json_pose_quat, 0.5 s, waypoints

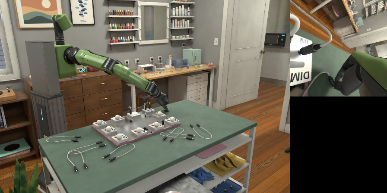R 341 -752 865, 27 -48 -84, 88 47 1, 0, tips 16 40 122, 18 52 123, 6 45 63, -10 43 56. Base. Camera -920 -1585 1415, 74 60 -29, 63 -78 -2
{"arm": {"position": [0.341, -0.752, 0.865], "rotation": [0.249, 0.492, 0.822, -0.143], "gripper": 0.000, "thumb": [0.016, 0.040, 0.122], "index": [0.018, 0.052, 0.123], "middle": [0.006, 0.045, 0.063], "ring": [-0.010, 0.043, 0.056]}, "base": [0.000, 0.000, 0.000]}

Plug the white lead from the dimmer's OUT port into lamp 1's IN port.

{"arm": {"position": [0.340, -0.753, 0.888], "rotation": [0.235, 0.481, 0.837, -0.117], "thumb": [0.015, 0.039, 0.124], "index": [0.017, 0.054, 0.125], "middle": [0.006, 0.044, 0.074], "ring": [-0.010, 0.040, 0.066]}}
